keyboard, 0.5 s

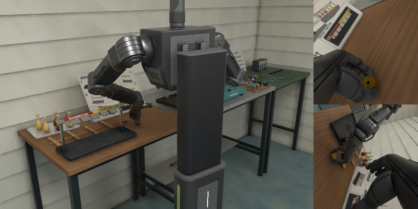R 36 473 1733, -47 82 33, -76 -19 -61, 81, tips 13 -10 103, 18 89 104, 3 90 105, -11 90 102, -24 88 86. L -125 659 1632, 0 100 0, 21 0 -98, 23, tips 13 -18 105, 20 -54 106, 5 -54 106, -8 -34 55, -18 -33 50. Base. Camera 1534, -1 32 95, 100 2 0

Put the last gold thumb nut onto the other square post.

L> r20 x18 thumb 3 -23 -7 index -2 8 -3 middle -1 9 -4 ring 0 0 -4 little 1 0 -4
